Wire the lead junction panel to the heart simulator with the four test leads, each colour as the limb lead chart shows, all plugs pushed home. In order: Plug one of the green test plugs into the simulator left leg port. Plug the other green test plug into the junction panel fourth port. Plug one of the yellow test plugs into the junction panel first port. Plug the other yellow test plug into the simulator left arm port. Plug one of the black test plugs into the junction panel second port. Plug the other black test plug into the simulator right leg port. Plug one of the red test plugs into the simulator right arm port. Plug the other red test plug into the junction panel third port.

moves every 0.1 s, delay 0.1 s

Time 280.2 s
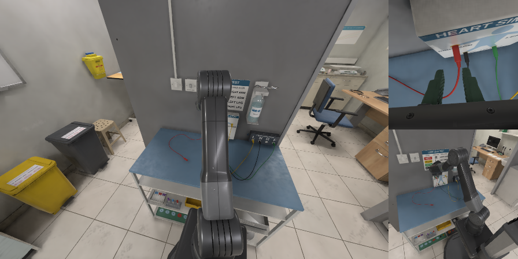C537 R534637449517591538591500458027e515534349

R466506468500528500500
R464504466500530500500
R464503466500530500500
R465502467500530500500
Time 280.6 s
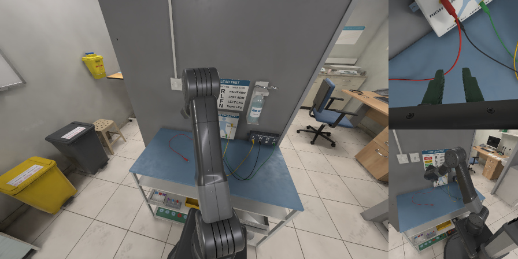C537 R519639434532591527565500424027e505532344

R466502467500530500500
R467506468500530500500
R469510470500531501500
R472516474500531501500
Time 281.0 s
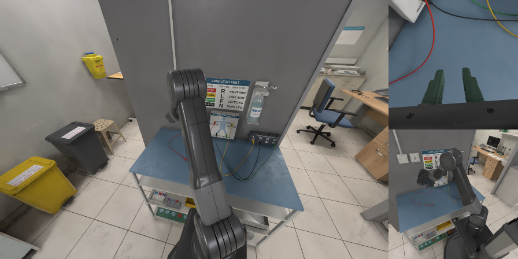C537 R504642421541590511524500403027e495533343

R474522476499530501500
R477527477499530500500
R479530479500530500500
R481535481500529501500
